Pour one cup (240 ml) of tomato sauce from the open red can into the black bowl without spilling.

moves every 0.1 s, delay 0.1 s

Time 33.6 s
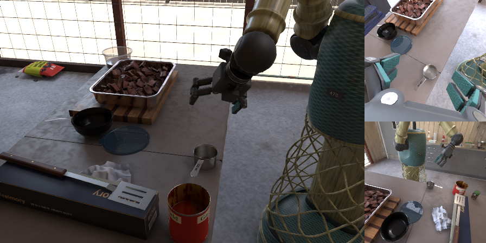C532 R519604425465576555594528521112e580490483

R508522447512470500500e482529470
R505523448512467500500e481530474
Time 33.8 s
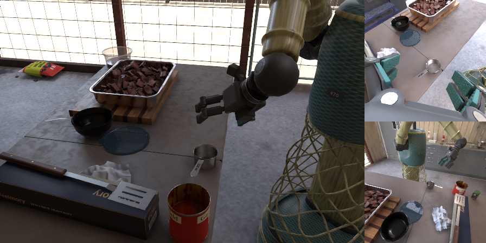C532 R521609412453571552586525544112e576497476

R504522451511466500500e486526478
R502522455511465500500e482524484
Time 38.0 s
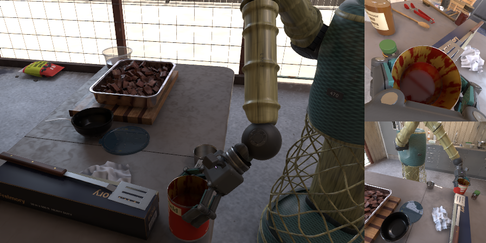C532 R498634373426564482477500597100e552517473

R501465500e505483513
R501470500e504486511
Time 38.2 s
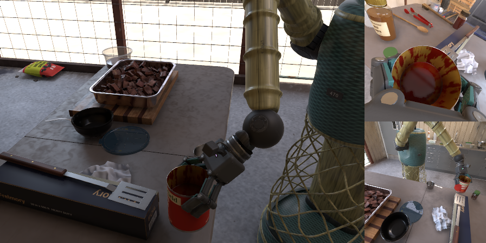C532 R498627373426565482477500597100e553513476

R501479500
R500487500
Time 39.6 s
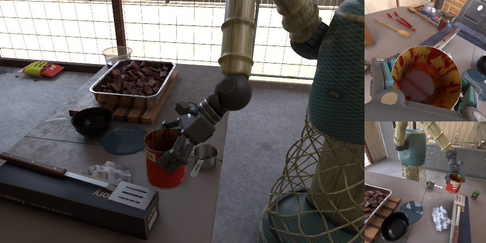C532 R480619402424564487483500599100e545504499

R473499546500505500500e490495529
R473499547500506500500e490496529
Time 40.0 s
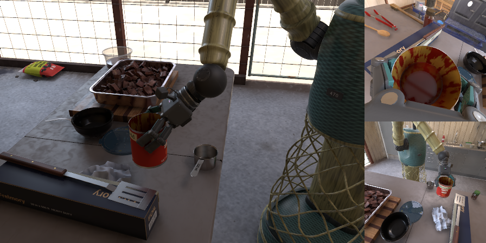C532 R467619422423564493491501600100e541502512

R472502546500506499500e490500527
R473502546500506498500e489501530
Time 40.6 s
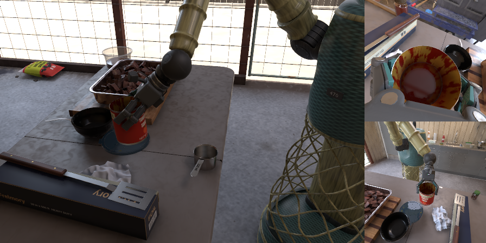C532 R448622453432573501505503600100e532505536

R476503544496505484500e481518552
R478504539496504483500e481523552
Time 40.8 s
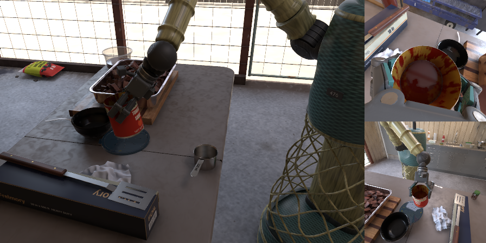C532 R443623463442581502509505599100e528508548

R480504533495503483500e481528548
R482504528495502483500e481531544
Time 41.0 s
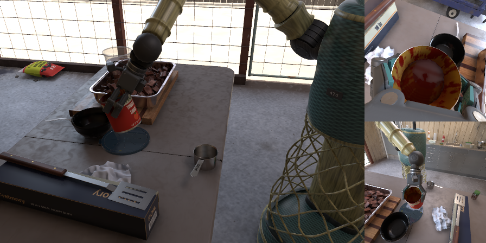C532 R438625471453589500512507599100e524515558

R485504525495501483500
R488504520495500484500
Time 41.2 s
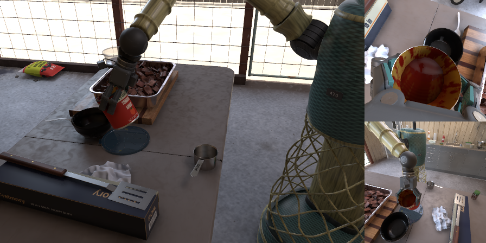C532 R434626477466594497514509599100e520522567

R490503515495500486500
R493502509497500490500
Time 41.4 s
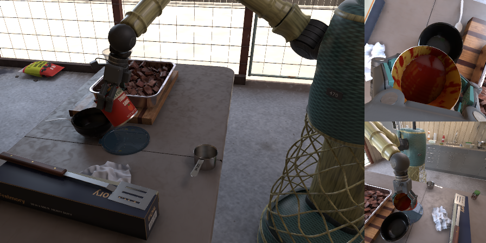C532 R432627481477597493515511598100e517528572

R497501505498500494500
R499498501499500497500
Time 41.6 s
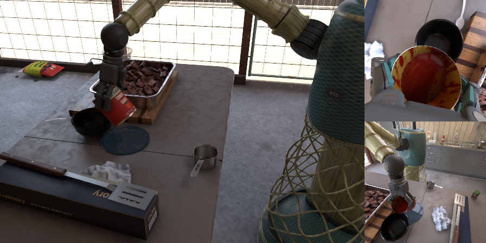C532 R431628482482598491516512598100e515531573

hold
hold
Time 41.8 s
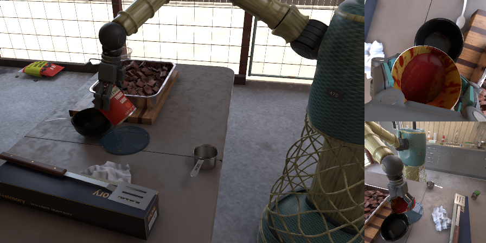C532 R430628482482598491516512598100e515531573

hold
hold
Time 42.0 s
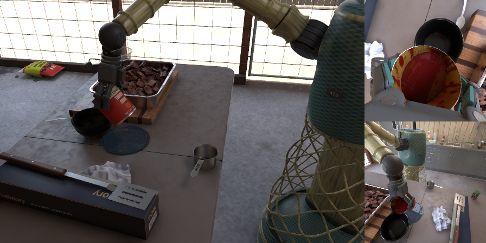C532 R430628482482598491516512598100e515531573

hold
R502497499
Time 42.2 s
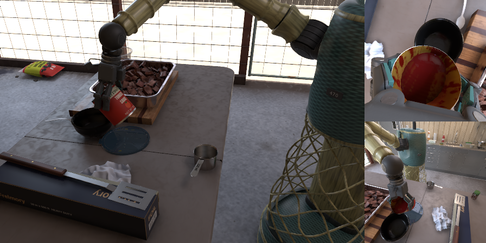C532 R430628482482598491516512598100e515531573

hold
R502497499
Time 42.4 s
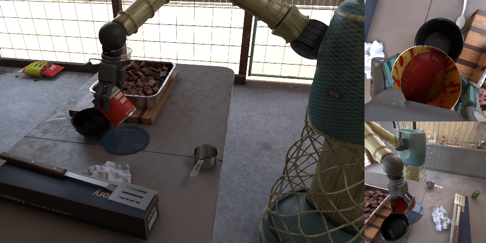C532 R431628482482598491516512598100e515531573

hold
hold
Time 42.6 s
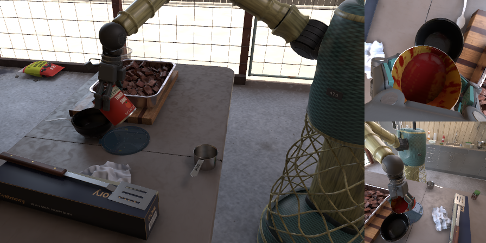C532 R431628482482598491516512598100e515531573

R501498500499500497500
R501499500498500494500
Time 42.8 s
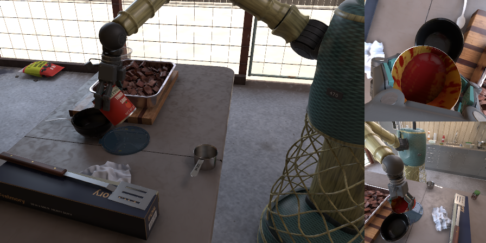C532 R431628482484598491516512598100e515532573

R500501500498500493500
R500501501498500492500
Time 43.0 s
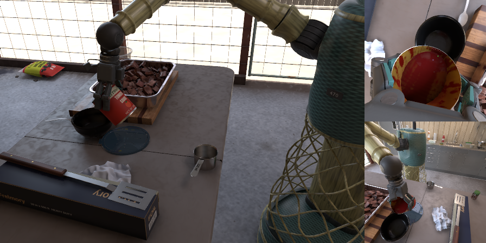C532 R431629482489599489517512598100e514534573

R500501501497500491500
R500500500497500491500
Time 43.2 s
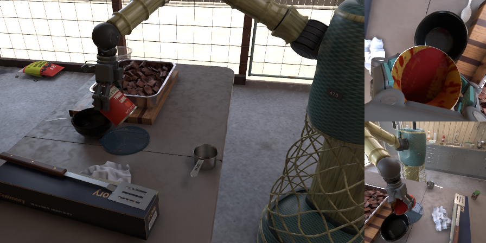C532 R430629482496599487517513598100e512537574

R500500500498500493500
R500499500498500494500
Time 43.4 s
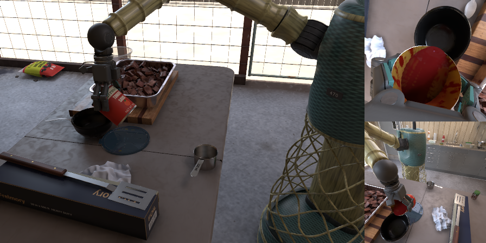C532 R430630482502599486518514597100e511539573

R501498500498500495500
R501499500499500495500
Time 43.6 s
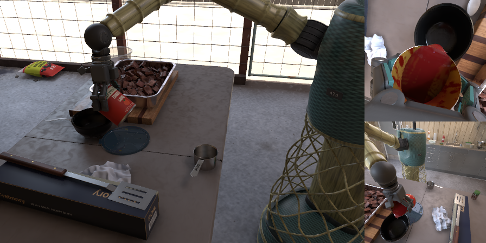C532 R430630482505599484519514597100e510541573

R500498500499500496500
R501498499499500496500
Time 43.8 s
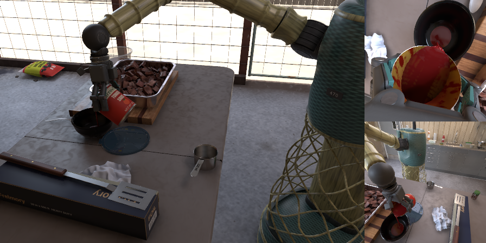C532 R430631482509598484519514597100e509542573

R501498500499500496500
R500498500498500495500
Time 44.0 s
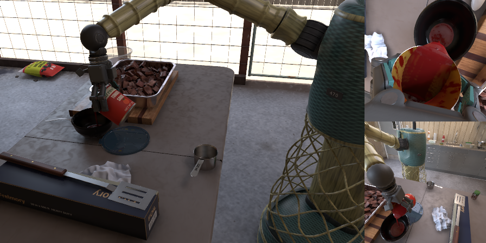C532 R430631482511598483520515597100e509543572

R500498500498500495500
R500499500499500496500
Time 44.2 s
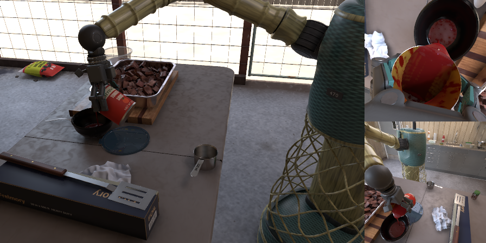C532 R430631482515597481520515597100e508545572

R501499500499500496500
R501498499499500496500
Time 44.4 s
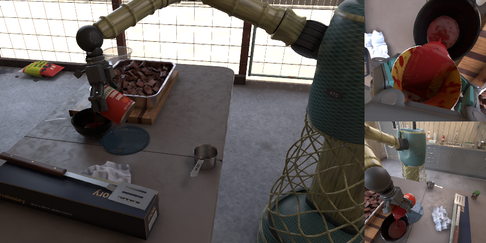C532 R430631483518596481520516597100e508546571

R500497500499500496500
R500498500499500496500
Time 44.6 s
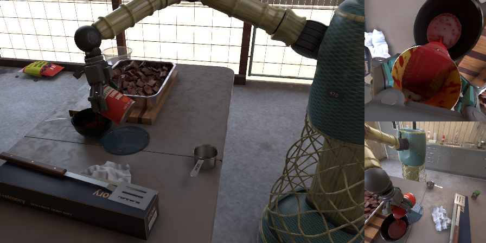C532 R430631482521596480521516597100e507547570

R500499500499500495500
R500498500499500495500
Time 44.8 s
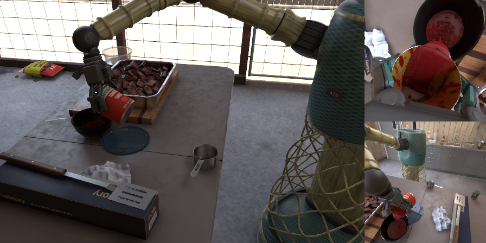C532 R429631483524595479521516596100e506549570

R500498500498500496500
R500498500498500496500
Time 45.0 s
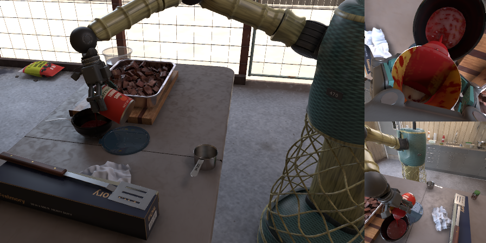C532 R429631483527594478522516596100e506550569

R500499500499500496500
R500499500499500496500
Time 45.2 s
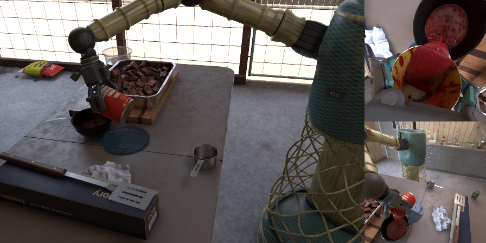C532 R429631483530593477522517596100e505551568

R500499500499500497500
R500498500499500497500
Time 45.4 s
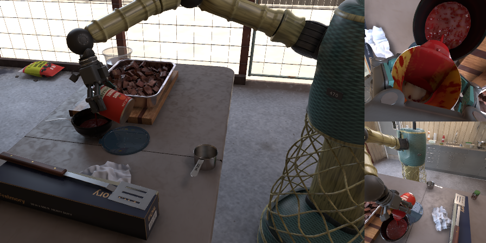C532 R429632483532592476523517596100e505552568

hold
hold
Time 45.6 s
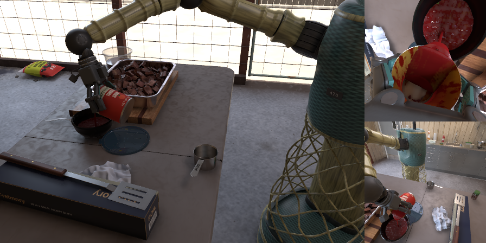C532 R429632483533591476523517596100e504553567

hold
hold
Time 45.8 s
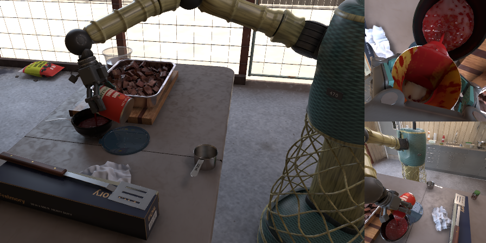C532 R429632483533591476523517596100e504553567

R501498500
hold
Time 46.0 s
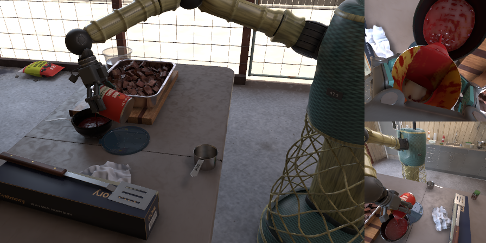C532 R429631483533591476523517596100e504553567

hold
hold
